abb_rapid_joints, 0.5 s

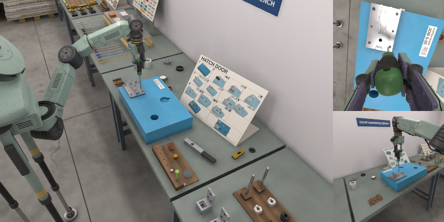R joints -56 121 84 63 63 108 -114, 761 189 279, 0 0 -100, 98 20 0, 31. Torso joints 607. Base. Camera 349 -979 1042, 33 67 -67, 89 -45 0
MoveAbsJ [-56.1,121.4,83.9,62.9,63.5,108.3,-114.3], vmax, fine, tool0;
g_MoveTo 30.9;
Set_torso [606.8];
Set_base [0.0,0.0,0.0];

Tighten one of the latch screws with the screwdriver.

MoveAbsJ [-54.9,122.3,86.8,62.2,61.9,106.9,-132.9], vmax, fine, tool0;
g_MoveTo 1.1;
Set_base [0.1,0.0,0.0];
